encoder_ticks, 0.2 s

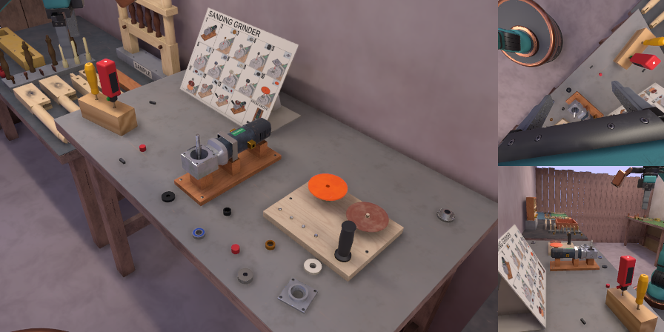R joints -63 -2 77 0 105 63, 304 488 397, 0 0 -100, 0 100 0, 110. Base. Camera 509 -529 810, 16 76 -63, 98 -20 0
1326,2028,2921,2047,3243,2770,110,0,0,2048

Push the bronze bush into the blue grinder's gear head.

1326,2028,2921,2048,3243,2770,110,55,3,2048
